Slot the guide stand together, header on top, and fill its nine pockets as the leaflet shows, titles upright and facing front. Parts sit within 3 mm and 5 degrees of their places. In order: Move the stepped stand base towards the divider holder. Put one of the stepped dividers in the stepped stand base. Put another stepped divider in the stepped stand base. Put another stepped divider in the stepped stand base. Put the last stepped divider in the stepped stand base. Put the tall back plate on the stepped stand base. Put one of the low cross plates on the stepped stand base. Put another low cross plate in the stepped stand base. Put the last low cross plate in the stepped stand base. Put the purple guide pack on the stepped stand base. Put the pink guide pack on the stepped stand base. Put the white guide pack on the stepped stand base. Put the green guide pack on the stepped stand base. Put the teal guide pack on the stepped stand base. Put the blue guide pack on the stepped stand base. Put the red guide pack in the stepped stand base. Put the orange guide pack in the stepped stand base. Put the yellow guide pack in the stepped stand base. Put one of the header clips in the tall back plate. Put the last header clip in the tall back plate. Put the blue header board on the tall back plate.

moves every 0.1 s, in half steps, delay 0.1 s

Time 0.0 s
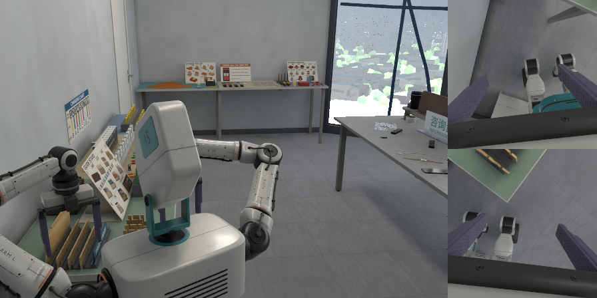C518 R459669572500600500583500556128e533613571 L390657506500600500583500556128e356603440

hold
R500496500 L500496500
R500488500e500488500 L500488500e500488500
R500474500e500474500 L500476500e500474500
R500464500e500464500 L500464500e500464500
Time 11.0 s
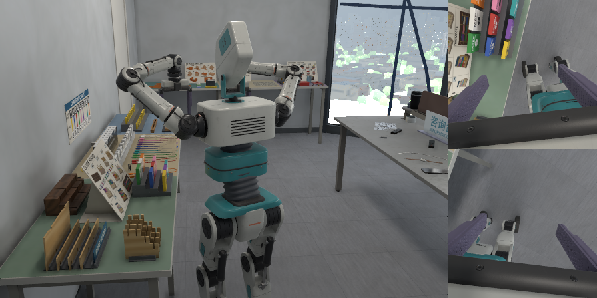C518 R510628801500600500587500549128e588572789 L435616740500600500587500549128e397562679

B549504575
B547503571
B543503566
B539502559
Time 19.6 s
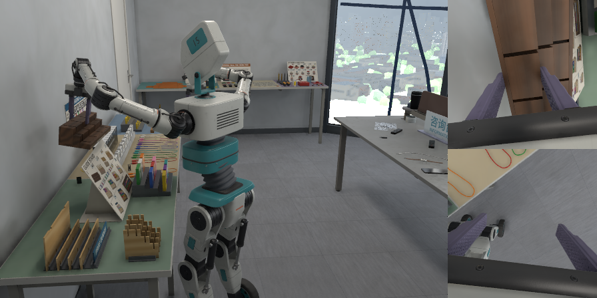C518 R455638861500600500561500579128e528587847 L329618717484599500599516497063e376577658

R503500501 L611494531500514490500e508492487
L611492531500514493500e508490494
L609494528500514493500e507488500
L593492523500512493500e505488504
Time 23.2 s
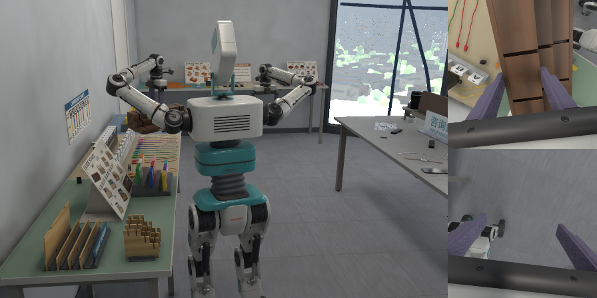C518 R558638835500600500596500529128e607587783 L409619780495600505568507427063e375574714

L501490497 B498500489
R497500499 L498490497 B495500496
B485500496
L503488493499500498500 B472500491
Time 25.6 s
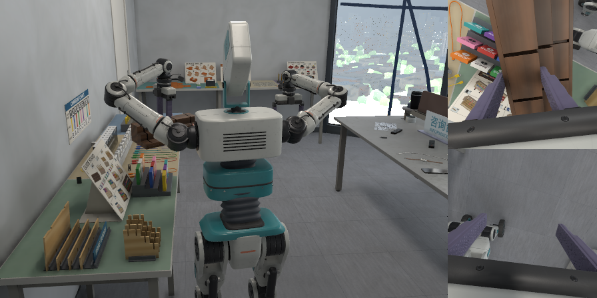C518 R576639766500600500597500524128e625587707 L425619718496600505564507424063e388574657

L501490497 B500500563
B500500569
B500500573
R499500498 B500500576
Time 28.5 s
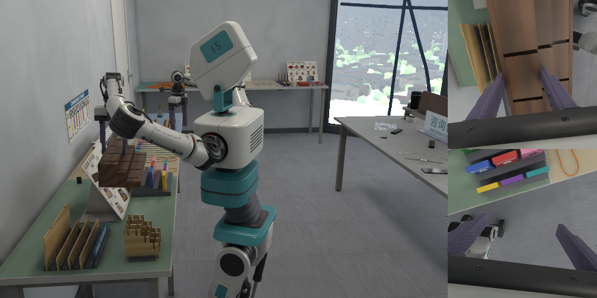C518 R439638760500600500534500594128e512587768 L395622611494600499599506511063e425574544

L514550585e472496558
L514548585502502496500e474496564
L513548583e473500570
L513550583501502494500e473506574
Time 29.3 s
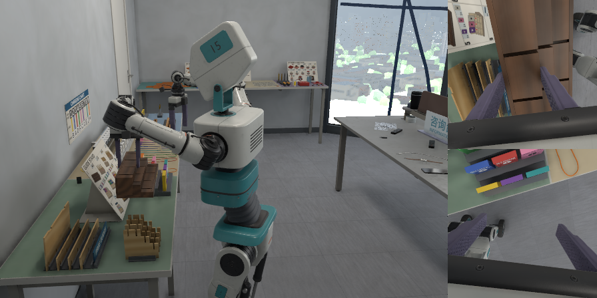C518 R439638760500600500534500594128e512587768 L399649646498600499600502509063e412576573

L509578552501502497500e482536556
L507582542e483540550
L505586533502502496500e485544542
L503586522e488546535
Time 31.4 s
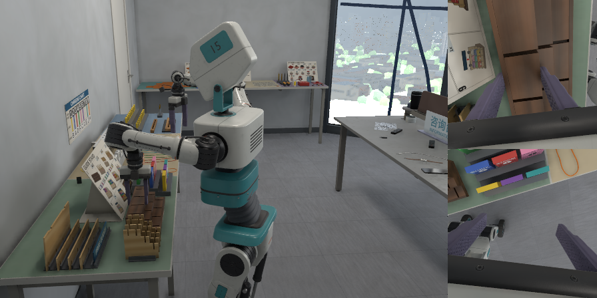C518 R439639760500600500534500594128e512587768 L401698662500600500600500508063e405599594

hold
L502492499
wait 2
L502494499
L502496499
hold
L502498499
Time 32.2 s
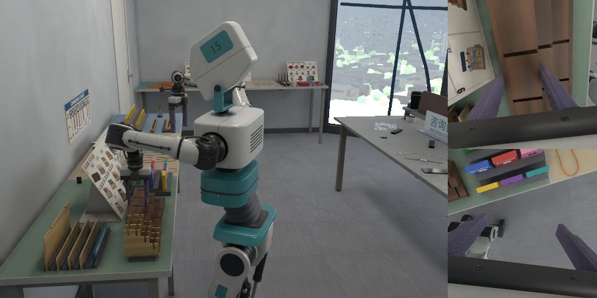C518 R439638760500600500534500594128e512587768 L401699662500600500600500508063e405600595

hold
hold
L500490500
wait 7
L502498499500500500515
hold
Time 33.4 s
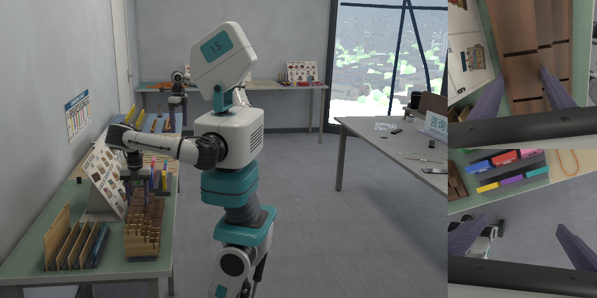C518 R439638760500600500534500594128e512587768 L401699662500600500600500508063e405600594

hold
hold
L502502499
hold
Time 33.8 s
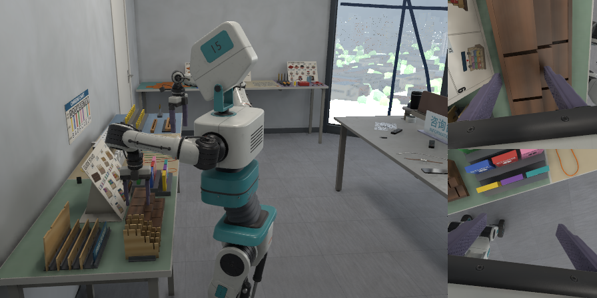C518 R439638760500600500534500594128e512587768 L401699662500600500600500508078e405600594

L502498499
L502480499
L504460495500496500494
L509438474500478500500
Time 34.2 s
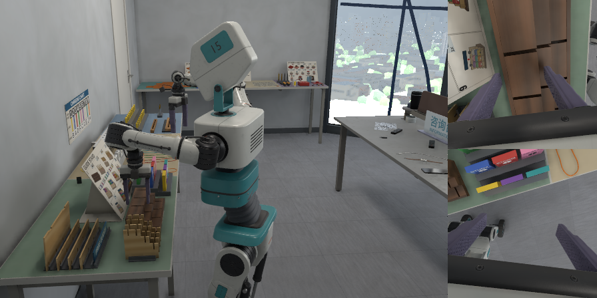C518 R439638760500600500534500594128e512587768 L401696662500600500600500509078e405599594

L515426451500458500483e508442444
L522436429500440500500e512442429
L526454414499426498472e515452419
L527466409499422498500e519462414
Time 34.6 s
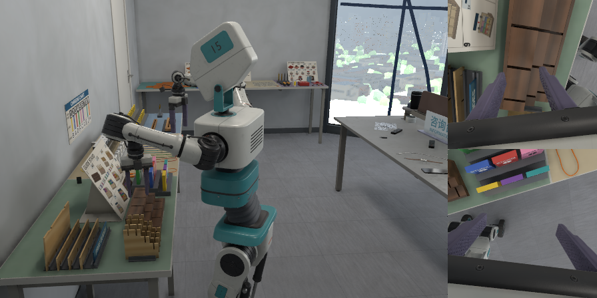C518 R439639760500600500534500594128e512587768 L405682650499600501590500543051e407589582

L527472409499422498490e523468414
L528474410499422498500e528472413
L528474410499420498489e534478411
L529478408499420498500e536498407
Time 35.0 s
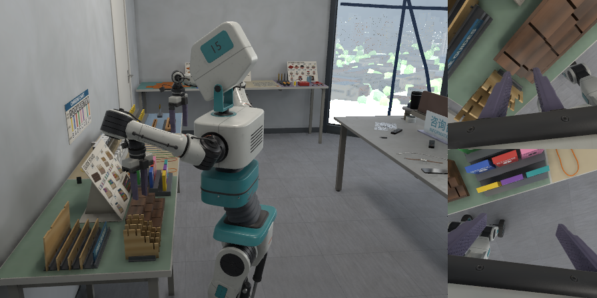C518 R439638760500600500534500594128e512587768 L411675631499600501550500587030e412581563

L527482411499424498493e535518403
L521494425499436498500e531530421
L518504444498452497500e520538440
L510514469497474499500e507530468
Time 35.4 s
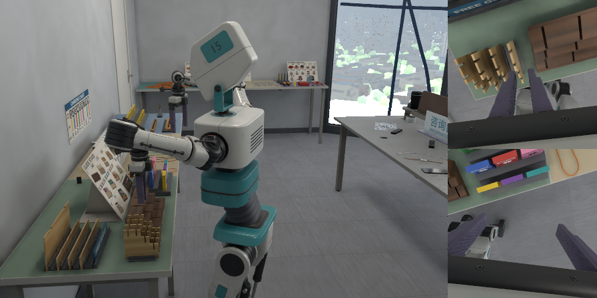C518 R439638760500600500534500594128e512587768 L417673613499600501500499600022e421583542

L504518488497490499500
hold
hold
hold
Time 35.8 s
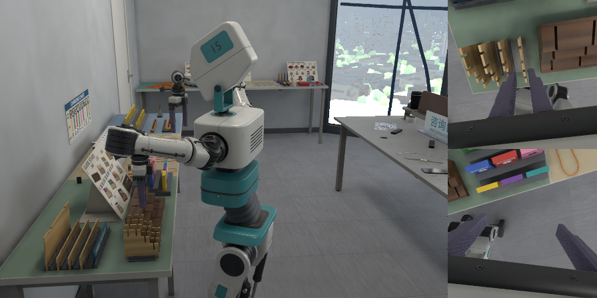C518 R439638760500600500534500594128e512587768 L418675611500600500492500600022e421588538

hold
hold
L497502499
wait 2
L498502501
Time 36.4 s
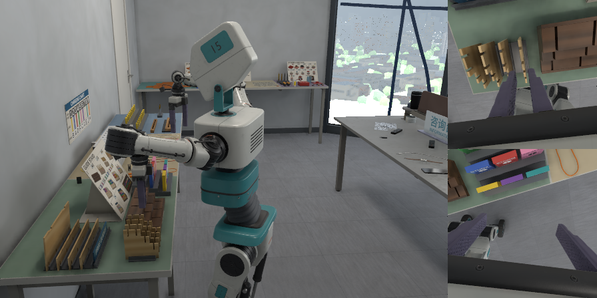C518 R439638760500600500534500594128e512587768 L418675611500600500492500600022e421588538

L498518501
L498536501
L499550503e483534504
L499558503
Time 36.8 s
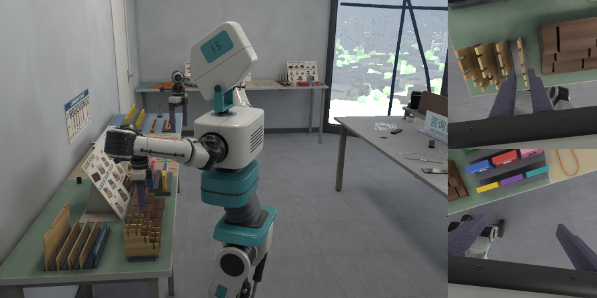C518 R439638760500600500534500594128e512587768 L417681611500600500492500600022e420589539

L500558500
L500548500
L501532502
L500518500e497518499
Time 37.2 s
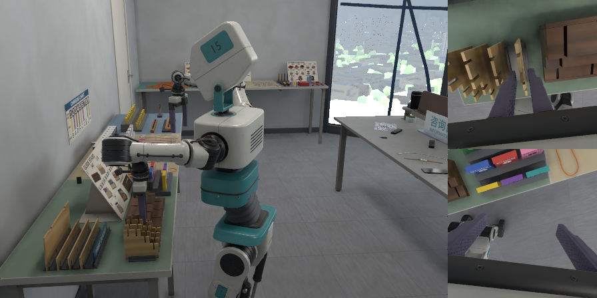C518 R439638760500600500534500594128e512587768 L417692611500600499492501600022e416596542

L500508500
L500502500
hold
L500500500500500500478
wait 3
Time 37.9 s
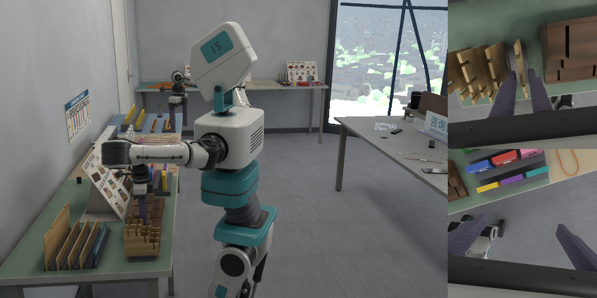C518 R439638760500600500534500594128e512587768 L417694611500600500492500600022e416599542

hold
hold
hold
hold
L500478500
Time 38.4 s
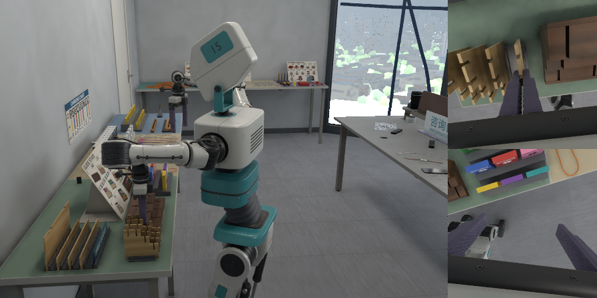C518 R439638760500600500534500594128e512587768 L417694611500600500492500600004e416599542

L500452500
L500424500
L499406506500500500500
L499400520e509454506
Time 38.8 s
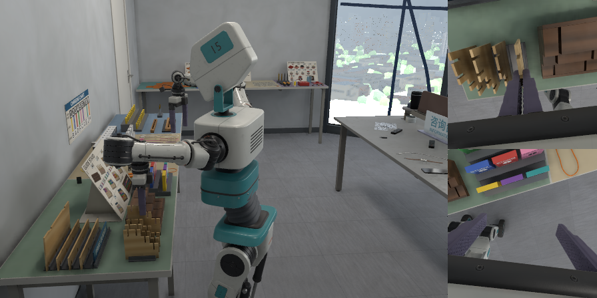C518 R439638760500600500534500594128e512587768 L417681611500600500492500600004e418595539

L497404538e497446531
L492420563e485448559
L489440583e476454582
L488460596e473464596
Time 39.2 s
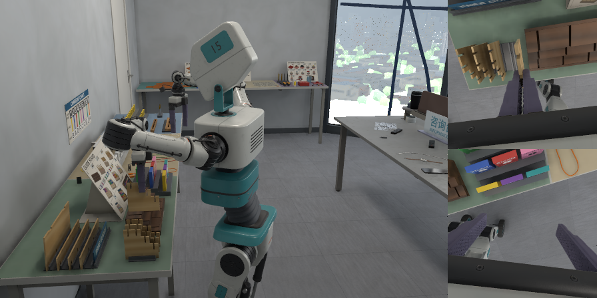C518 R439639760500600500534500594128e512587768 L416662622500600500492500600004e418585545

L488474603e476474599
L489488607e480484601
L489496607e485492602
L489502607e490500602
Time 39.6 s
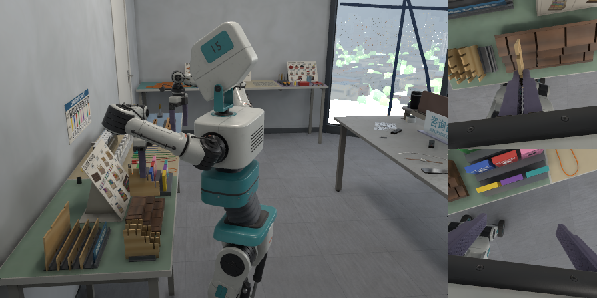C518 R439638760500600500534500594128e512587768 L413657645500600499492501600004e412578568

L487504608e495506603
L487504608e502510603
L486506607e509516598
L486506607e514522599
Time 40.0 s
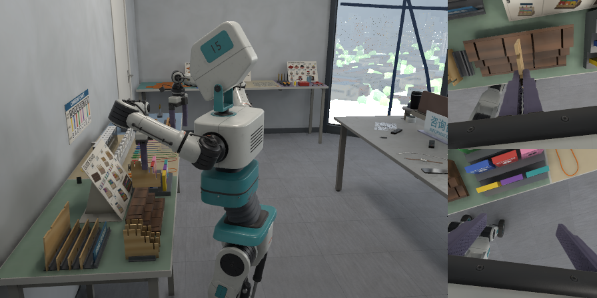C518 R439638760500600500534500594128e512587768 L410658668501600499492501600004e411579592

L486508604e522524599
L487512594e526526591
L488518581
L491524550
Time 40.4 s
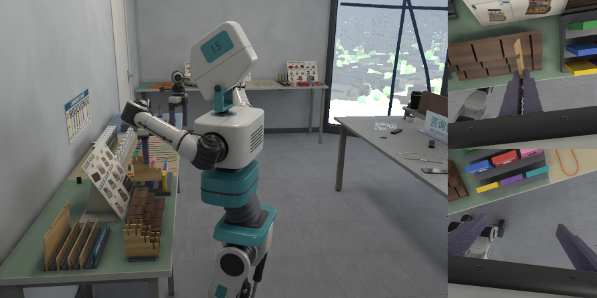C518 R439638760500600500534500594128e512587768 L408660690501600499492501600004e416585614

L493526522
L493520505
L497514499
hold
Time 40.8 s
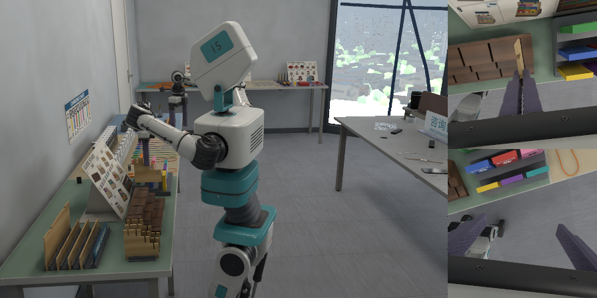C518 R439638760500600500534500594128e512587768 L407664695500600500492500600004e418589621

hold
hold
L500516500
L500530500
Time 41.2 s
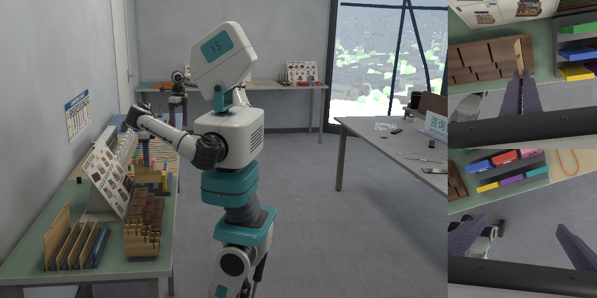C518 R439638760500600500534500594128e512587768 L407665695500600500492500600004e417590621

L501532502
L501526502
L503518501
L500510500
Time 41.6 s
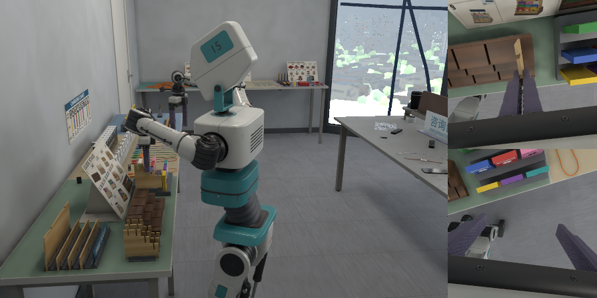C518 R439638760500600500534500594128e512587768 L407672695500600500492500600004e417593622

hold
L500502500
hold
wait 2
L502504499
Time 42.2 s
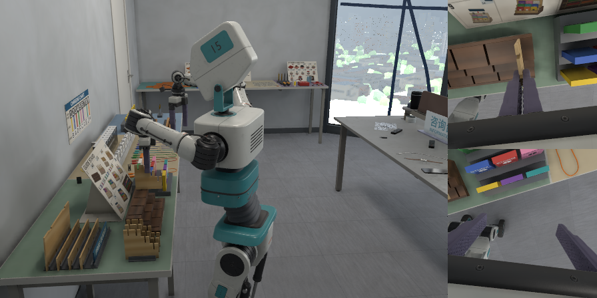C518 R439638760500600500534500594128e512587768 L407673695500600500492500600004e416594622

L502508499
L500510500
L500508500
L500508500
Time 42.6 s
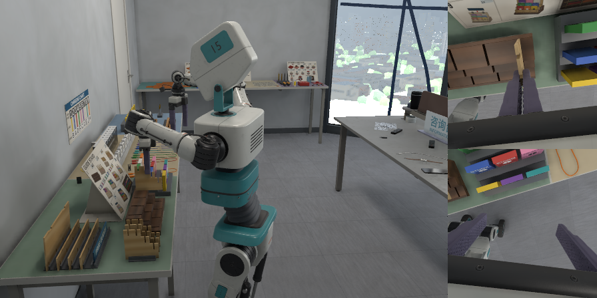C518 R439638760500600500534500594128e512587768 L407674695500600500492500600004e416595622

L500506500e503494501
Le503494501
hold
hold
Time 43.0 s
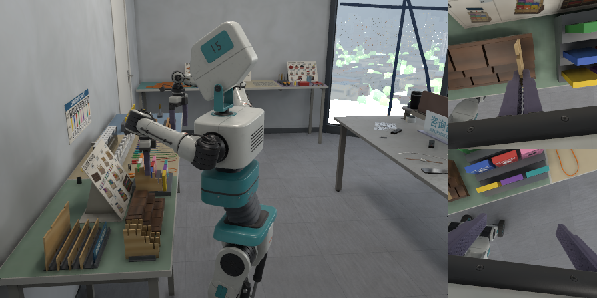C518 R439638760500600500534500594128e512587768 L407675695500600500492500600004e416594622

hold
L500518500
L500538500
L498548501
L498548501
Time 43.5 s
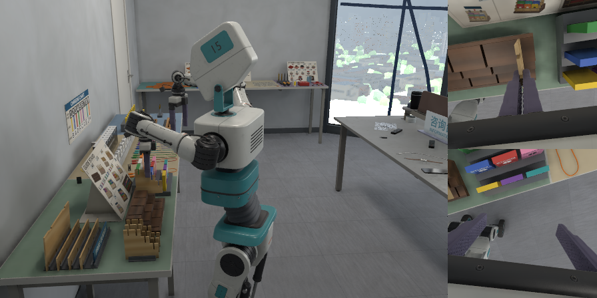C518 R439638760500600500534500594128e512587768 L407680695500600500492500600004e416597622

L500546500
L500542500
L500530500
L500520500
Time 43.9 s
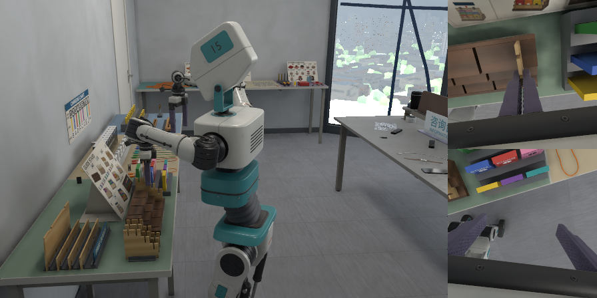C518 R439638760500600500534500594128e512587768 L407690695500600500492500600004e416603623

hold
hold
hold
L500504500500500500518
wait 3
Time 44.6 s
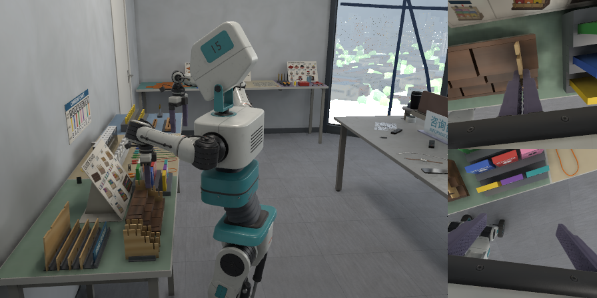C518 R439638760500600500534500594128e512587768 L407692695500600500492500600004e415604623

hold
hold
L500486500e502486499
L500464500e502476499
